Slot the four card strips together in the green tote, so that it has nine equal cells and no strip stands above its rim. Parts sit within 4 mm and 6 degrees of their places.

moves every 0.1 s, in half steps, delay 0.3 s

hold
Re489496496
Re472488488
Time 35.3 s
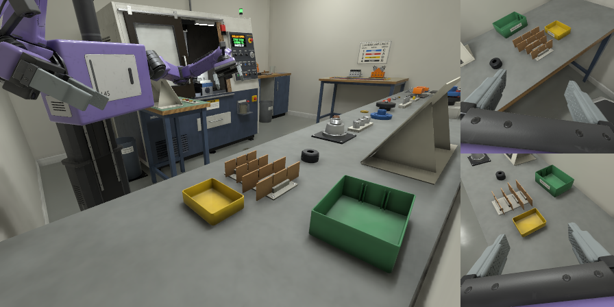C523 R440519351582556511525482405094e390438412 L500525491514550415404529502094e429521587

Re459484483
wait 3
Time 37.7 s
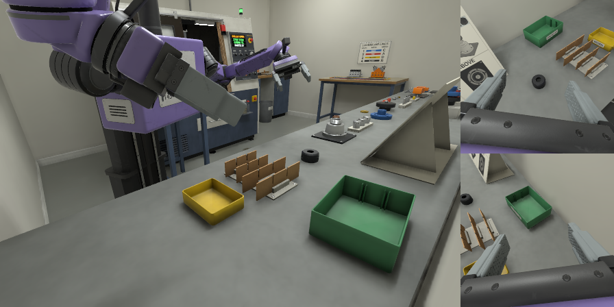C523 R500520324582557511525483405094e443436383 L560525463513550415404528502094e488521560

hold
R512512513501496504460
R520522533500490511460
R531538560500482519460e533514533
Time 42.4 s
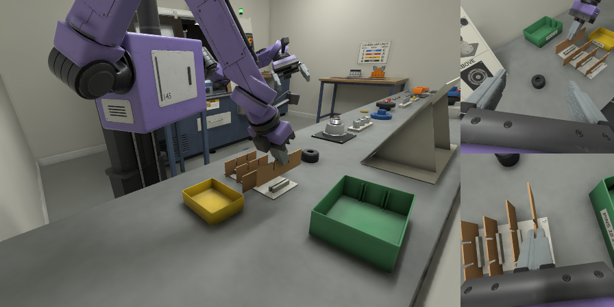C523 R534564384540585534565500424002e467449373 L559525463513550415404529502094e488521560

R585486405499494504500
R589496400497494503500
R589500400497494501500
R587500400497494501500
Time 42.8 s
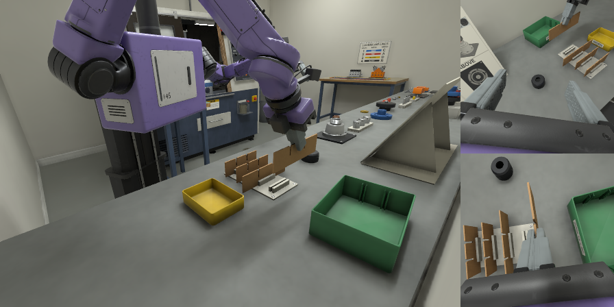C523 R543553374538585535568500426002e464447375 L559525464514550415404529502094e488521560

R587500400497494501500
R586504401497494501500
R578518413496494499500
R565530426498496499500
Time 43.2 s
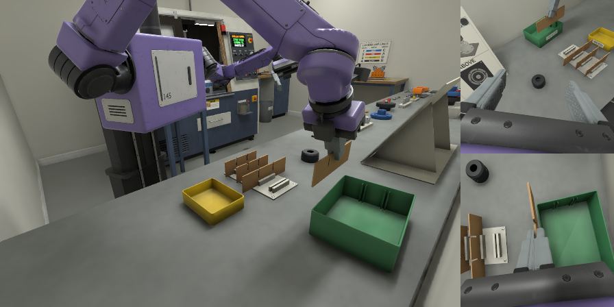C523 R556553360535587536570501429002e474457368 L559525464514550415404529502094e488521560

R543538452
R525536473
R510526491499500497500
hold
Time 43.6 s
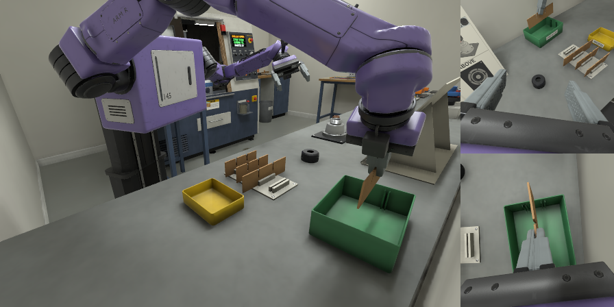C523 R571555344532588536573501432002e482472358 L559525463514550415404529502094e488521560

hold
hold
hold
hold
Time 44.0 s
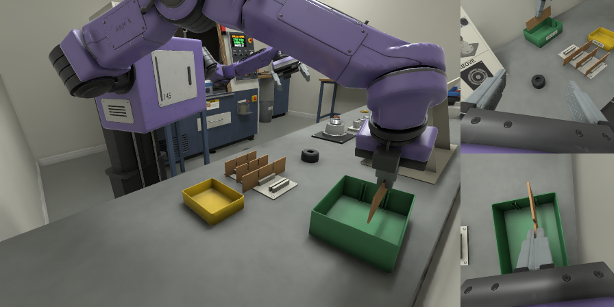C523 R573560342533588535573500432002e485479356 L559525463513550415404529502094e488521560

R500504500
R501508498
R501512498
R503514499
R502514501
R501514503
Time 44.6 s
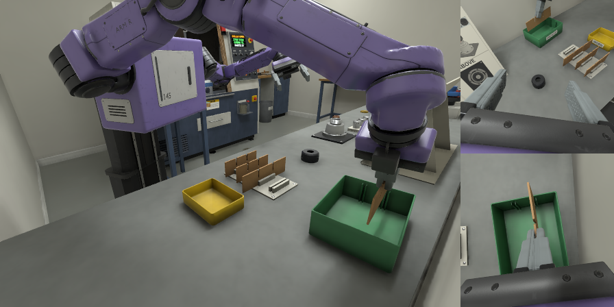C523 R573560342533587535573500432002e485479356 L559525464513550415404529502094e488521560

R501514503
R499514502501502498500
R500514500503502497500
R498514499
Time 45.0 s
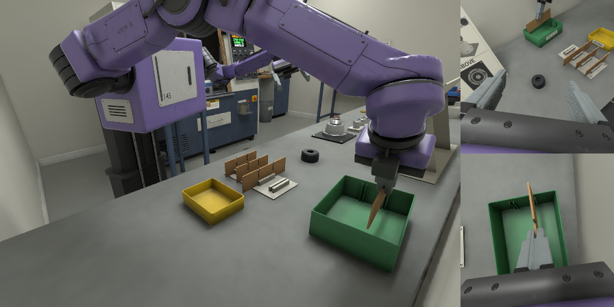C523 R573563342533587535573500432002e485481355 L559525463513550415404529502094e488521560

R499514497504500495500
R497512497504500495500
R499512497504500495500
R499512497
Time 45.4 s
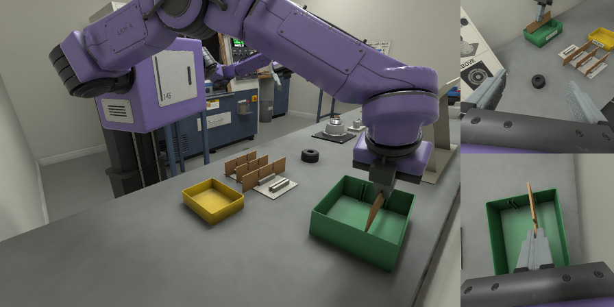C523 R573565342534587536573500431002e485482355 L559525463513550415404529502094e488521560

R498514499
R500516500
R500516500
R500516500
